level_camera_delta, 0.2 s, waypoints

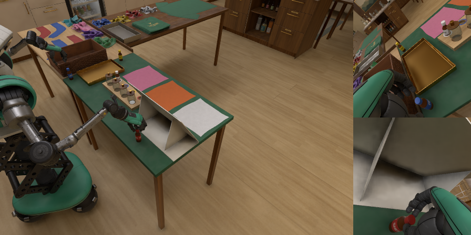R -196 880 828, 0 100 -1, 96 0 29, 20, tips 15 30 125, 24 65 126, 6 65 125, -10 40 66, -21 39 60. L -776 800 1373, -1 100 1, -75 0 -67, 41, tips 15 -19 124, 21 -75 125, 4 -75 125, -12 -76 122, -27 -78 110. Base. Camera 1792, 1 69 72, 100 -2 0

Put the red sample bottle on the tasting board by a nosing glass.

R500500500500500500481t500506500i500495500m500495500l500500500 L500500500500500500501t501501500i500501500m500500500r500500500l500500500 B500500500
